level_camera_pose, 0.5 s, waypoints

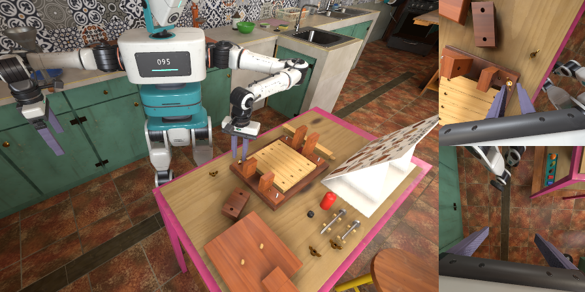R -576 504 571, 0 100 0, 50 0 -87, 128. L 87 595 589, 5 100 0, -92 4 38, 28. Base. Camera 678, 1 68 73, 100 -1 0
R356626393500600500550500413128 L522649397505600500408504538028 B500500500

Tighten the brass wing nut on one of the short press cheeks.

L521645397503600500400503491028
